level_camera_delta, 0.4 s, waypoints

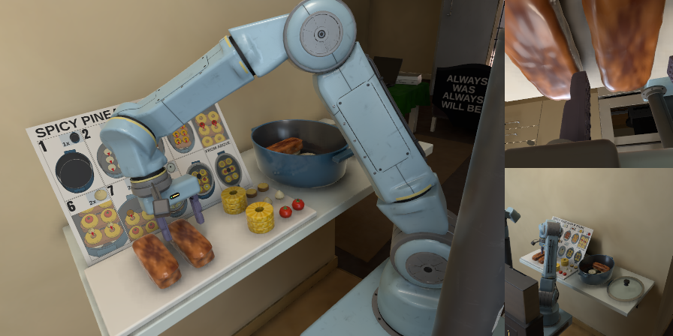R -196 356 466, 12 98 -14, 79 -1 62, 58. Camera 432, -5 46 89, 99 11 0

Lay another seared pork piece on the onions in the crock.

R499532505500501500500
